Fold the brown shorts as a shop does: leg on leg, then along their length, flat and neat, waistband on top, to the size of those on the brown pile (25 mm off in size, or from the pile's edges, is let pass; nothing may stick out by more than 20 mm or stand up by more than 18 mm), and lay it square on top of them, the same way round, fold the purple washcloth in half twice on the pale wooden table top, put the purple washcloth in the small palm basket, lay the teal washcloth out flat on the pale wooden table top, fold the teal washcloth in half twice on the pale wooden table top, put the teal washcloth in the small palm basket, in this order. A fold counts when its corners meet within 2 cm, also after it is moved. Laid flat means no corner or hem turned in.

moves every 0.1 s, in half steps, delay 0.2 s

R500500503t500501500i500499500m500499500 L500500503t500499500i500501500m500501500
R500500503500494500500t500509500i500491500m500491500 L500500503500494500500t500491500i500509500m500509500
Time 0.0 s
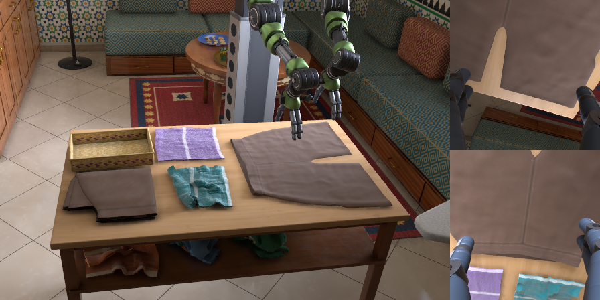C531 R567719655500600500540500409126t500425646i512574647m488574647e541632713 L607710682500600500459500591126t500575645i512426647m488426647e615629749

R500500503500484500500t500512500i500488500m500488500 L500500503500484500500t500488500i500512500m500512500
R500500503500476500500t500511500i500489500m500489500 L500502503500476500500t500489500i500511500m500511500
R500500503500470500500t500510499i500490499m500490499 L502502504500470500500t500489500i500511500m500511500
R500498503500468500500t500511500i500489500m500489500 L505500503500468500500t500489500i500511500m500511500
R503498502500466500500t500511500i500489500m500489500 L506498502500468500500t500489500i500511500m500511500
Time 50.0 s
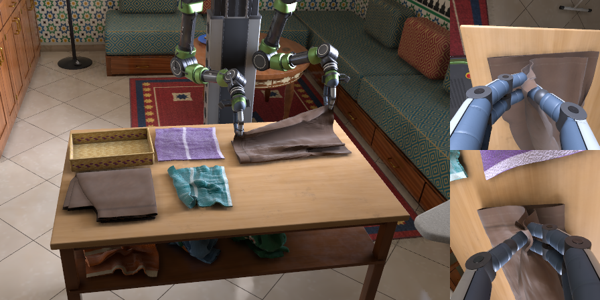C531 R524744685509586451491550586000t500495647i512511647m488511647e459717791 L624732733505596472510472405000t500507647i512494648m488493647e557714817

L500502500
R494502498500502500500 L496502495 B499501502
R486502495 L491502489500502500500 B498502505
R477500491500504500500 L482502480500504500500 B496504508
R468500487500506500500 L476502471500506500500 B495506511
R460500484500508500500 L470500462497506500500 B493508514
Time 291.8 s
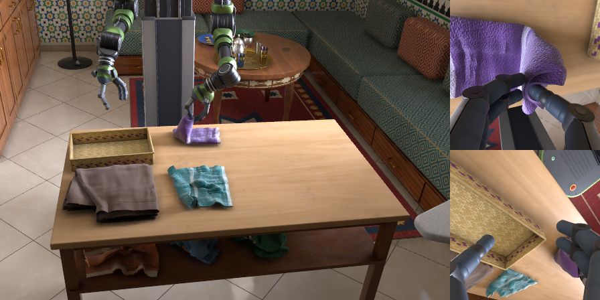C531 R397718692523597492548496587078t500452645i512547646m488547647e393655798 L476737700469595498405469493003t500512645i512492647m488491646e501663784

L499502502
hold
L497504500
hold
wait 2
R511506508500496497500
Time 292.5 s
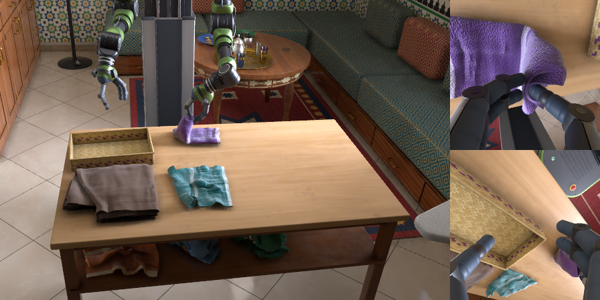C531 R396718692523597492548496587078t500452645i512547646m488547647e393655798 L476737700470595498405470493003t500512645i512492647m488491646e501663783

R524510514498490496500
R538516519497486493500
R547520523494484491500
R555522529492480490500
R563524532494478488500
R565526533494476488500
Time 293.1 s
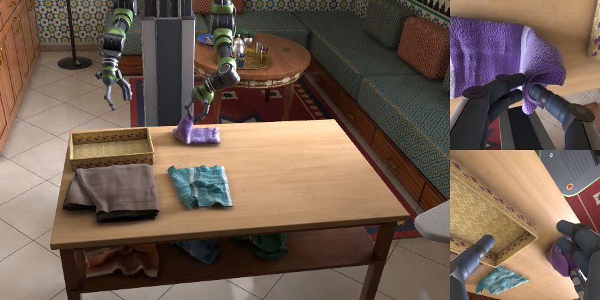C531 R402721695527596492542496591078t500452645i512547646m488547647e391654801 L476737700470595498405470493003t500512645i512492647m488491646e501663783

R566526532492478487500
R560524530492478487500
R555522529494480488500
R547520523495484489500
R538516519496488492500
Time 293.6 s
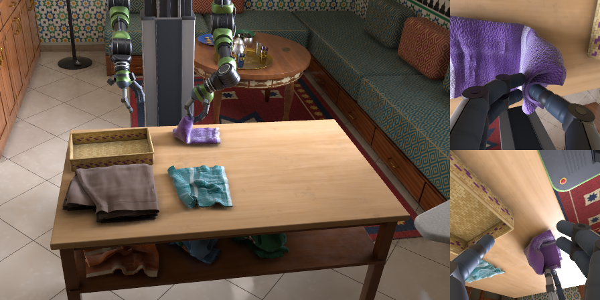C531 R417726702536593492525498597078t500452645i512547646m488547647e383651804 L476737700470595498405470493003t500512645i512492647m488491646e501663783

R524510512498492496500
hold
hold
hold
L518504503500500507500
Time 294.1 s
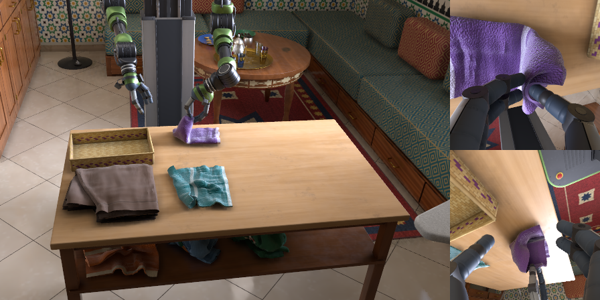C531 R424728706541591493516500599078t500452645i512547646m488547647e378651804 L476737700470595498405470493003t500512645i512492647m488491646e501663783

L533508501500500514500
L543512501498500520500
L544516499498500520500
L542520500499500519500
L536522501499500519500
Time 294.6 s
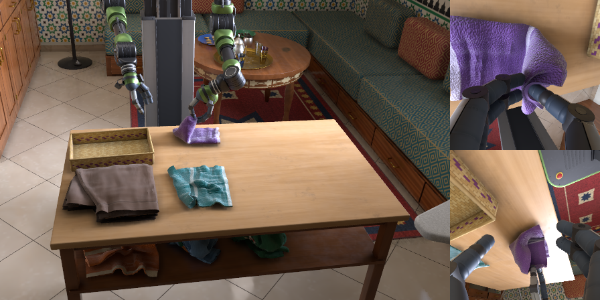C531 R424728706542591493516500599078t500452645i512547646m488547647e378651804 L480738700463593498407463493003t500512645i512492646m488491646e501663781

L532524500499502516500
L529526501499502516500
L524526500500500514500
L520522499500500514500
L513516499
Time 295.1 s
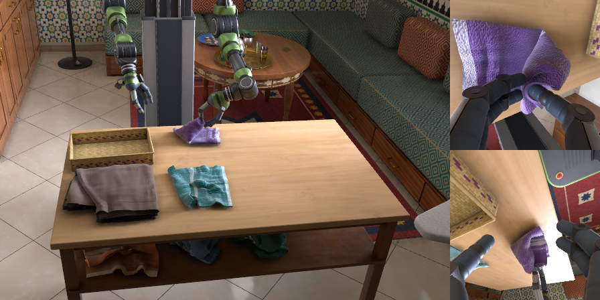C531 R424728706541591493516500599078t500452645i512547646m488547647e378651804 L488742700450586497414450495003t500512645i512493646m488491646e504662773

hold
L502504501
L500502503500500500500
hold
L499502502
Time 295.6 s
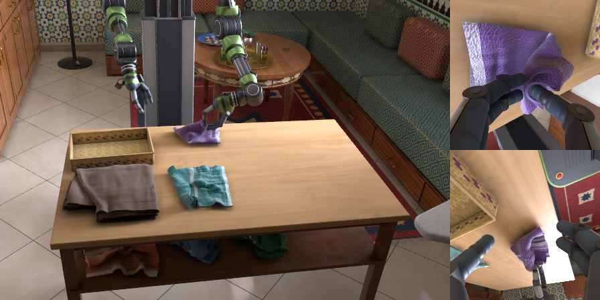C531 R424728705541591494516500599078t500452645i512547646m488547647e378651804 L491745699444583496417444495003t500512645i512493646m488491646e507662768

R502502501t500505500i500495500m500496500
R510504502504506501500t500513500i500488500m500488500
R519506501506512502500i500488500m500488500
R524508500507518505500t500512500i500488500m500488500
R528510498507522505500t500512500i500488500m500488500
